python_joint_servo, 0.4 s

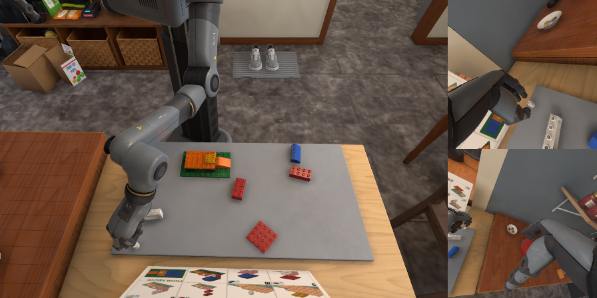R joints 97 40 -50 89 -112 102 -117, 527 43 475, 0 0 -100, 100 0 0, 96, tips 17 -13 122, 29 106 123, 6 107 125, -18 107 121. L joints 28 15 5 78 18 -70 -7, 682 320 87, 0 0 -100, -99 13 0, 22, tips 17 -29 123, 25 -66 124, 6 -68 124, -13 -40 67. Torso joints 754. Base. Camera 768 633 743, -51 -27 -81, -45 89 -2
right.servo_j([1.696, 0.702, -0.874, 1.561, -1.961, 1.786, -2.043])
right.gripper.move(0.096)
right.move_thumb(0.017, -0.013, 0.122)
right.move_index(0.029, 0.106, 0.123)
right.move_middle(0.006, 0.107, 0.125)
right.move_ring(-0.018, 0.107, 0.121)
left.servo_j([0.496, 0.266, 0.084, 1.356, 0.323, -1.221, -0.126])
left.gripper.move(0.022)
left.move_thumb(0.017, -0.029, 0.123)
left.move_index(0.025, -0.066, 0.124)
left.move_middle(0.006, -0.068, 0.124)
left.move_ring(-0.013, -0.040, 0.067)
torso.move(0.754)
base.move(0.000, 0.000, 0.000)

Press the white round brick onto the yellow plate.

left.servo_j([0.557, 0.248, 0.062, 1.185, 0.251, -1.092, -0.046])
left.gripper.move(0.026)
left.move_thumb(0.017, -0.026, 0.123)
left.move_index(0.025, -0.069, 0.124)
